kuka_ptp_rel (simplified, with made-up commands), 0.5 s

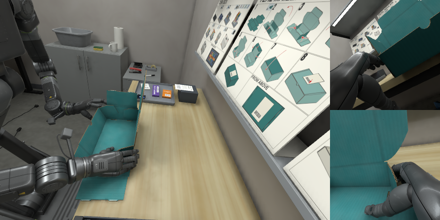R joints 17 38 -45 90 54 -5 39, 496 -112 836, 25 78 -58, 96 -11 27, 82, tips 30 2 125, 20 100 125, 4 97 125, -12 94 121, -26 96 107. L joints -10 25 -53 100 -100 -63 114, 351 114 826, 86 4 -51, -50 -6 -86, 96, tips 15 12 123, 20 -104 125, 4 -107 125, -12 -107 122, -28 -105 102. Torso joints 359. Base. Camera 591 -503 1303, 7 83 -55, 99 0 13

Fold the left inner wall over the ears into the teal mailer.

R: GRIP(86.7)
L: PTP_REL {A1 -0.65, A2 1.93, A3 7.27, A4 16.37, A5 28.71, A6 9.30, A7 -13.74}
L: SET_index({index_x 0.5, index_y -2.0, index_z -1.3})
